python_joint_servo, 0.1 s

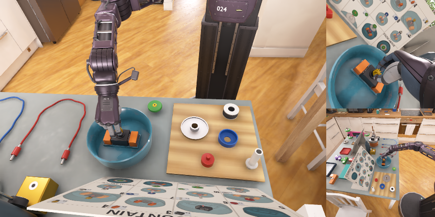R joints 82 45 -90 69 82 -46 6, 644 -240 934, 1 -2 -100, 94 34 0, 14, tips 13 26 105, 19 53 105, 5 53 106, -8 36 47, -18 35 43. Torso joints 670. Base. Camera 922 28 1433, -60 -25 -76, -32 95 -6
arm.servo_j([1.431, 0.782, -1.571, 1.200, 1.428, -0.801, 0.102])
arm.gripper.move(0.014)
arm.move_thumb(0.013, 0.026, 0.105)
arm.move_index(0.019, 0.053, 0.105)
arm.move_middle(0.005, 0.053, 0.106)
arm.move_ring(-0.008, 0.036, 0.047)
arm.move_little(-0.018, 0.035, 0.043)
torso.move(0.670)
base.move(0.000, 0.000, 0.000)

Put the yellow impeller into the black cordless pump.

arm.servo_j([1.419, 0.777, -1.571, 1.192, 1.425, -0.789, 0.099])
arm.gripper.move(0.000)
arm.move_thumb(0.014, 0.040, 0.101)
arm.move_index(0.019, 0.047, 0.103)
arm.move_middle(0.005, 0.045, 0.102)
arm.move_ring(-0.009, 0.035, 0.047)
